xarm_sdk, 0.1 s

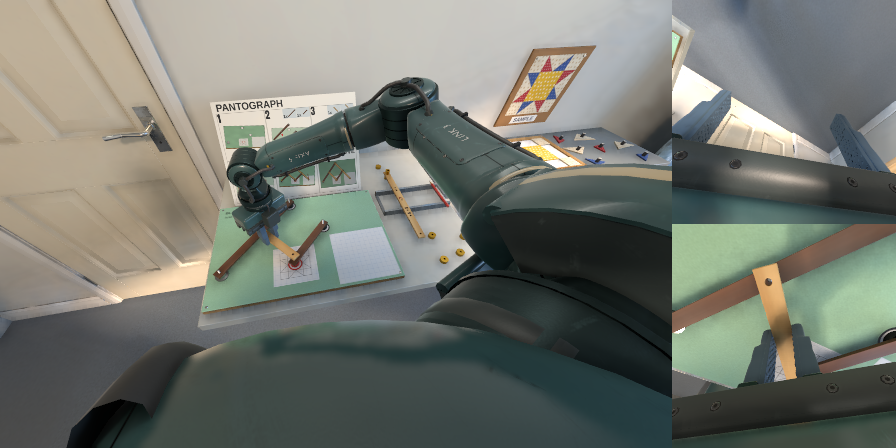R 493 -115 62, 0 0 -100, 28 -96 0, 19. L 415 379 330, 0 0 -100, 0 100 0, 110. Base. Head -35 49. Camera 94 -45 532, 54 -37 -75, -57 -82 0
right.set_servo_cartesian([493.2, -115.2, 61.6, 180.0, -0.3, 16.4])
right.set_gripper_position(145)
left.set_servo_cartesian([414.9, 378.7, 329.6, 179.9, 0.2, -179.9])
left.set_gripper_position(850)
base.move(0.0, 0.0, 0.0)
head.move(-34.6, 48.8)

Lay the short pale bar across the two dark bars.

right.set_servo_cartesian([493.1, -115.3, 58.7, 180.0, -0.3, 16.5])
right.set_gripper_position(0)
left.set_servo_cartesian([415.0, 378.9, 329.5, 179.9, 0.2, -179.9])
base.move(-0.2, -0.1, 0.0)
